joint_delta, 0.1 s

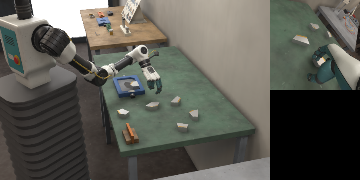R joints 37 -6 59 -41 -103 98, 531 -288 76, 0 0 -100, -20 -98 0, 48, tips 15 15 125, 24 78 126, 7 77 126, -10 40 66, -21 39 60. Torso joints 440. Base. Camera -645 -1287 918, 63 61 -48, 69 -73 -3

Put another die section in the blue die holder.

R400552669541578277496t500502500i500497500m500499500l500500499 B500500500
